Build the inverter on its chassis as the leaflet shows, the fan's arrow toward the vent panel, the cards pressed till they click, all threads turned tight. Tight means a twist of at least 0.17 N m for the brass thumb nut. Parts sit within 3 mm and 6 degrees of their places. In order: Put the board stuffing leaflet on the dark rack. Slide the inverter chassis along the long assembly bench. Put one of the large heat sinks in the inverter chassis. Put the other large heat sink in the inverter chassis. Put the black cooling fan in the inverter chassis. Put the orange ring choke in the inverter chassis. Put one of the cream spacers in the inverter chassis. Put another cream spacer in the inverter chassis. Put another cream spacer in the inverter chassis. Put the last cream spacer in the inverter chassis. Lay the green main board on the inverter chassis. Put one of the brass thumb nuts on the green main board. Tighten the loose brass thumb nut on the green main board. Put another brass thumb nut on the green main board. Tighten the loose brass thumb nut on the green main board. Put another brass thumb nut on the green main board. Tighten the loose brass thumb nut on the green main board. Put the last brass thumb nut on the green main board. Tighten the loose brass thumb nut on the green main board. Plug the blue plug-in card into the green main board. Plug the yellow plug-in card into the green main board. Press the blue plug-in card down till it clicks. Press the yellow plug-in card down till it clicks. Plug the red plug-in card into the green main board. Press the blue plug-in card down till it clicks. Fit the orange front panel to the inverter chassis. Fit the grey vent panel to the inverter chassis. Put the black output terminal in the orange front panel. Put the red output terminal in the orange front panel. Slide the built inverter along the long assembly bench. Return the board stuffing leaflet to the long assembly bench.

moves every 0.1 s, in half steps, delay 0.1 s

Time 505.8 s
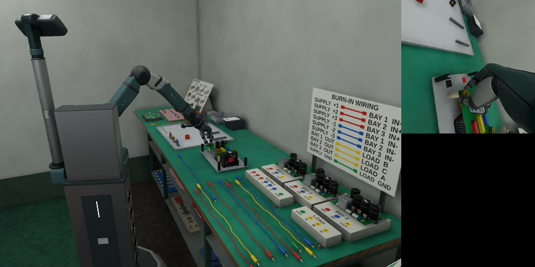C519 R506662671520596482565500576007t516531624i515563626m507544564e422551623

R504498494515526513500i504477491m500501499
R505500492515528513500
R505500492515528513500
R505498492515528513500
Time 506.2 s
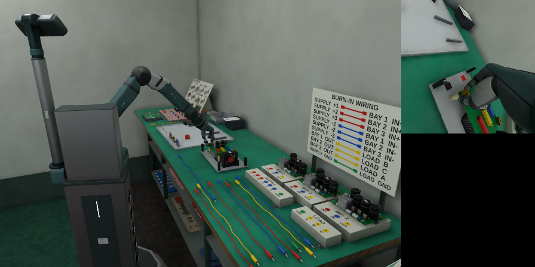C519 R506662671508599490578499562007t517532624i515563626m507545563e423552622

R505500490515528511500
R505500490517528511500
R503500490517528509500
R503500488517528509500
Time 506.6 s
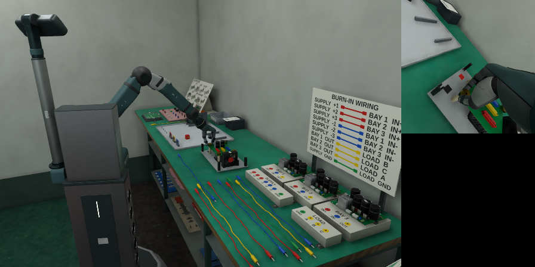C519 R506662671500600501589500546007t517532624i515563626m507545562e423552621

R501500490514524507500
R501500490
hold
hold
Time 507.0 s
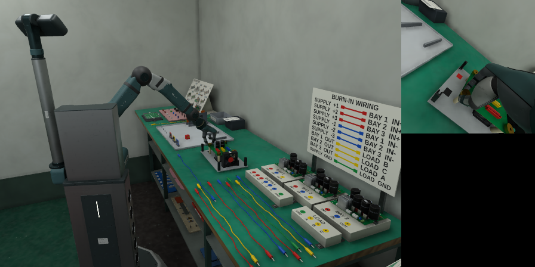C519 R506662670497599509594500534007t517532624i515563626m507545562e423552621

R500498498500500500500t499521493
hold
hold
R500500496
R500500498
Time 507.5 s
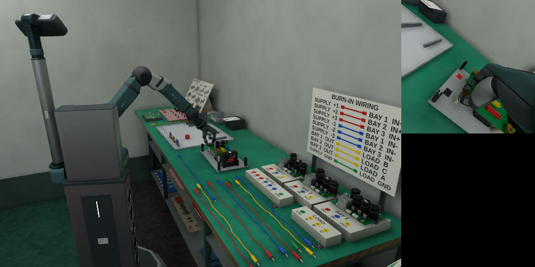C519 R506662671497599510594500534007t516532624i515562626m507545562e423552621

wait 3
Rt501520493
Rt500510497i502489497
Rt500499500i500501500
Rt500498500i500502500
Rt500496500i500504500
R500500500t500493500i500507500m500499503
